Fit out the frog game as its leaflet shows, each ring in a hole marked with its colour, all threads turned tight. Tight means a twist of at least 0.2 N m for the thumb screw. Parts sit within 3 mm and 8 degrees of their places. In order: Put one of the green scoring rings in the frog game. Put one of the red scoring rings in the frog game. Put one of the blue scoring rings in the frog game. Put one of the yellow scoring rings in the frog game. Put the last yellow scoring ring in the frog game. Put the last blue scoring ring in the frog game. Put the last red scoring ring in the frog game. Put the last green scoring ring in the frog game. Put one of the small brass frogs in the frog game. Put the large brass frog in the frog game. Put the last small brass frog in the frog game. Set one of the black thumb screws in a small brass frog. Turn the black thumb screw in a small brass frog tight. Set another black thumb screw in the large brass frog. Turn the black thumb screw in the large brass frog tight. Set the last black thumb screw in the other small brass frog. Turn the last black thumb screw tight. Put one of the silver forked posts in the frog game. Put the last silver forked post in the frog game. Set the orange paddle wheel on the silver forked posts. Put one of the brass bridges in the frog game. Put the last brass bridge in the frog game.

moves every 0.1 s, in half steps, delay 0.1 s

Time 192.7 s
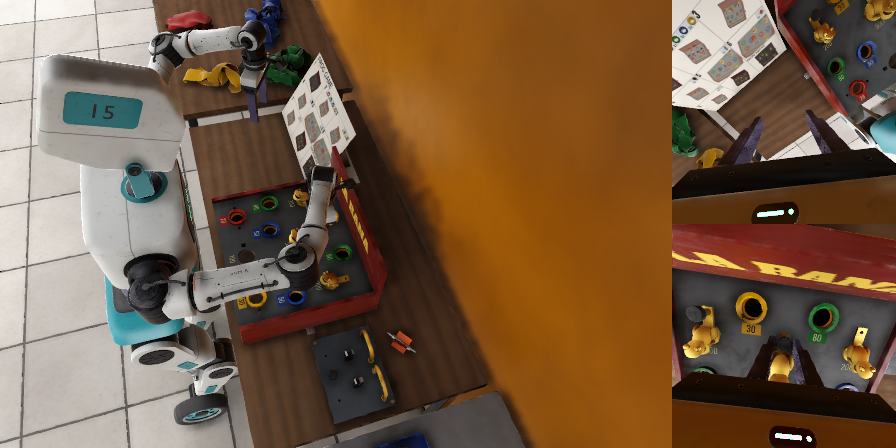C556 R508816454500600500548500412032e494737381 L458770536500600500477500403080e392733556

R500500500502392499500
R500500500500392500500
R500500500499392498500
R500500500499394498500
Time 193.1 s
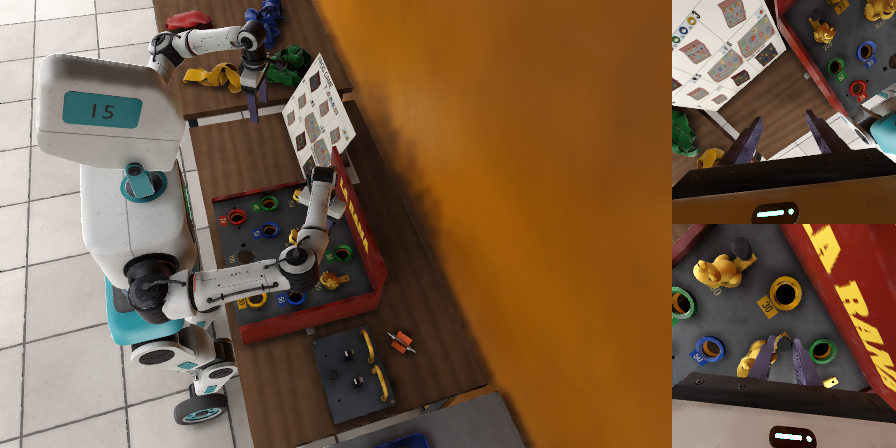C556 R508816454500600501594500466032e494738381 L458770536500600500477500403080e392733556

R500500500500394500500
R500500500500392500500
R500500500500392500500
R500500500500392500500
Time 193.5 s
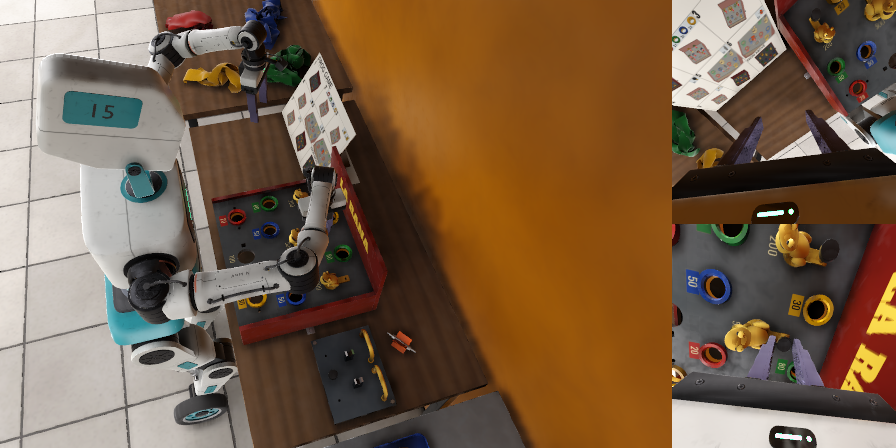C556 R508816454500600501589499545032e494740380 L458770536500600500477500403080e392733556

R500500500499392498500
R500500500499394498500
R500500500500394500500
R500500500500392500500
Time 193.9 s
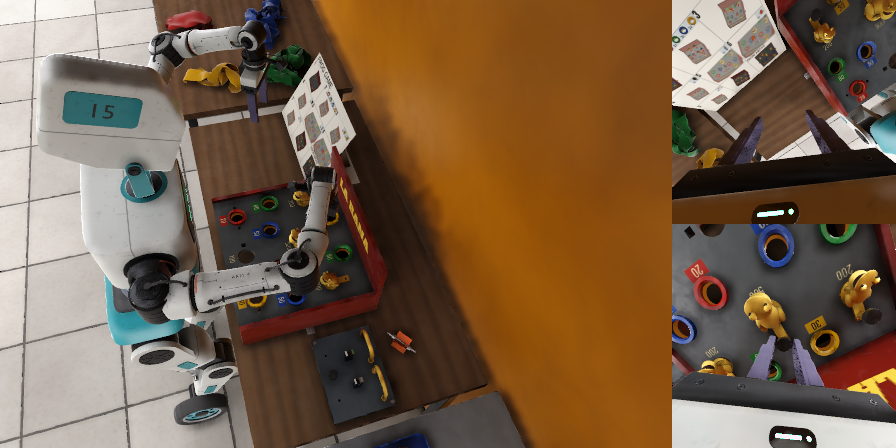C556 R508816454501600500528499596032e495741380 L458770536500600500477500403080e392733556

R500500500500392500500
R498500501499392498500
R500500500499392498500
R500500500500392500500
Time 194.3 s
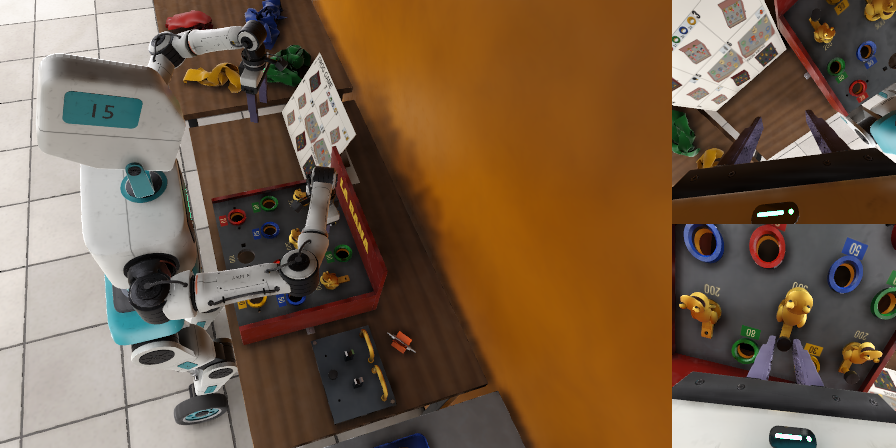C556 R508816454500600501448500586032e495742380 L458770536500600500477500403080e392733556

R500500500500418500500
R500500500499462498500
hold
R500500500500500500500
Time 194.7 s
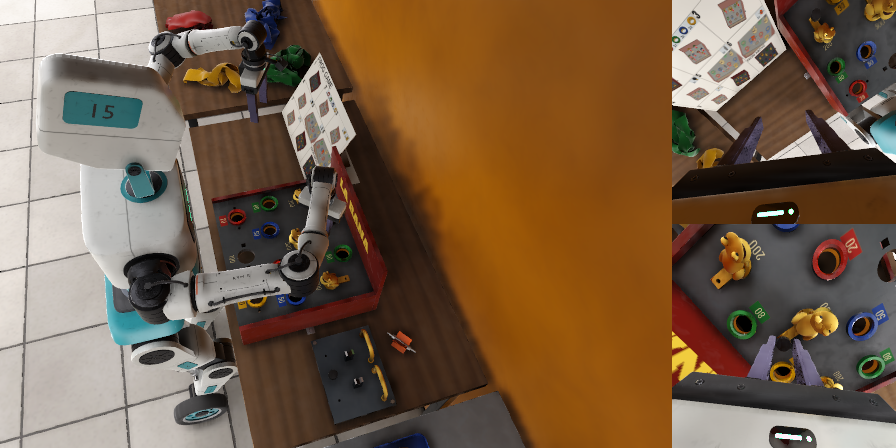C556 R508816454500600501410500543032e495742380 L458770536500600500477500403080e392733556

R502500499500500500468
hold
R500500500
hold
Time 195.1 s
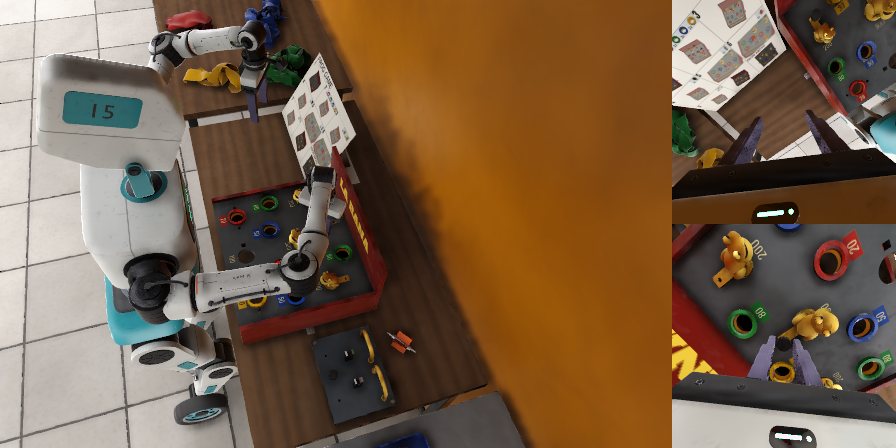C556 R508816454500600500409500542032e495742380 L458770536500600500477500403080e392733556

hold
hold
R500500500500524500500
R500500500501568502500e500492500
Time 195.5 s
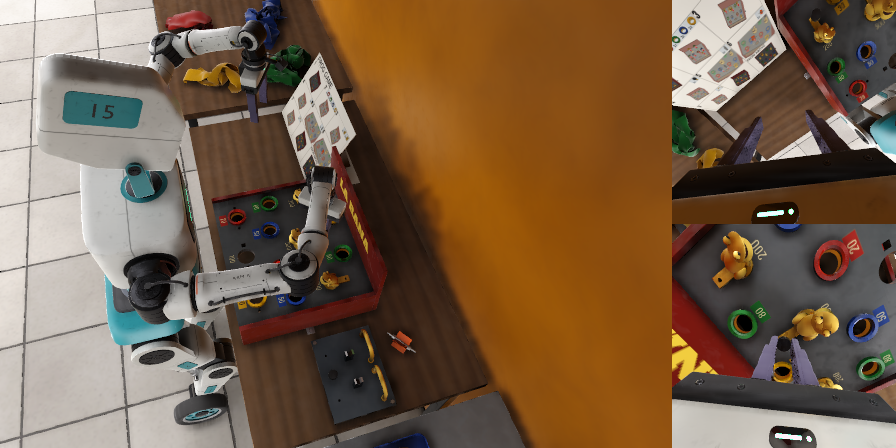C556 R508816454501600500411500545024e495742380 L458770536500600500477500403080e392733556

R500500500501598502500
R500500500500606500500
R500500500501608502500
R500500500501608502500
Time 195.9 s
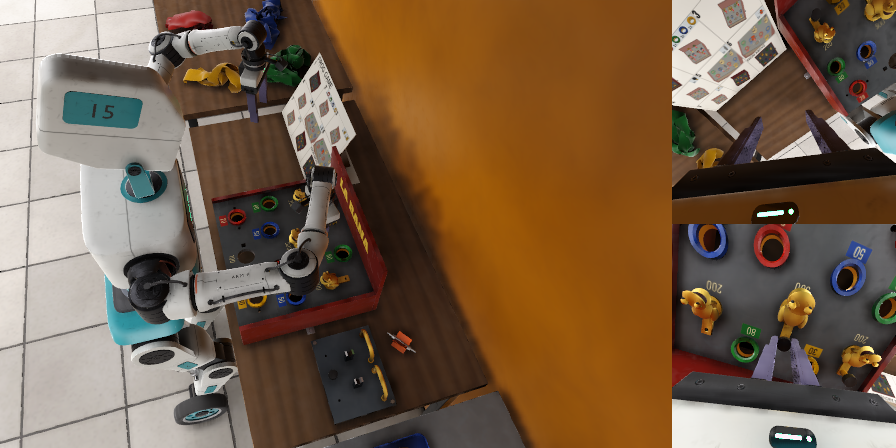C556 R508816454501600500463500593024e495741381 L458770536500600500477500403080e392733556

R500500500501608502500
R500500500501608502500
R500500500501608502500
R500500500502608499500
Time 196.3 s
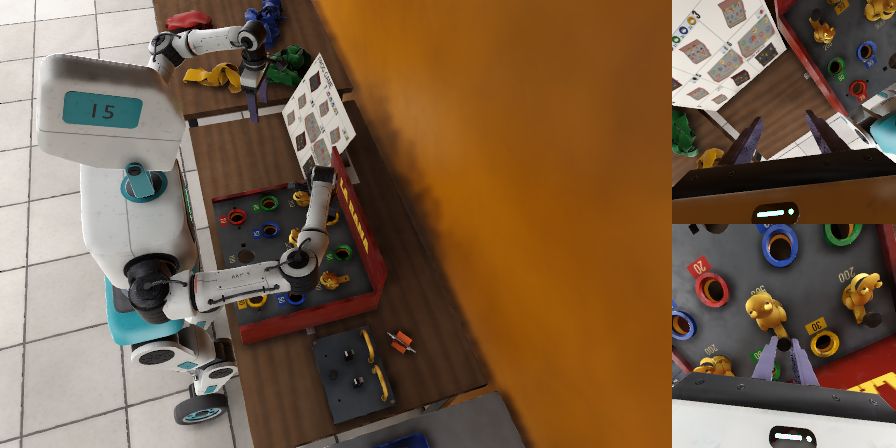C556 R508816454500600500543500590024e494741381 L458770536500600500477500403080e392733556

R500500500500608500500
R500500500500608500500e498486501
R500500500500608500500
R500500500500608500500
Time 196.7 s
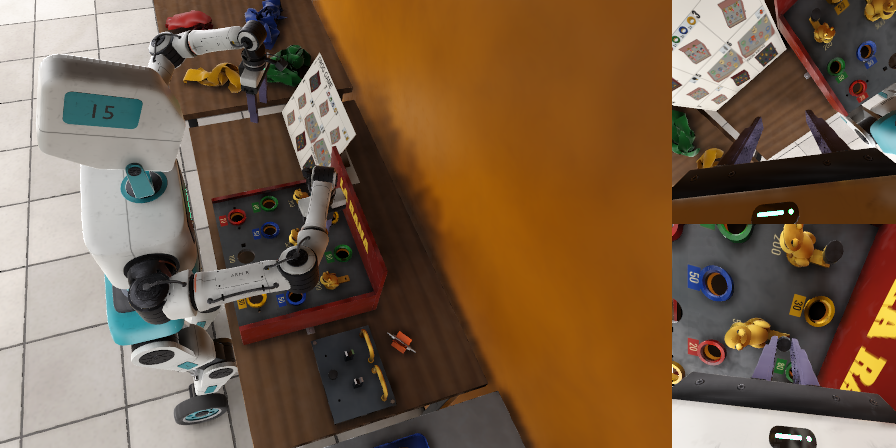C556 R508816454500600500595500530024e494739381 L458770536500600500477500403080e392734556

R500500500500606500500
R500498500500606500500
R500498500500608500500
R500498500502608499500
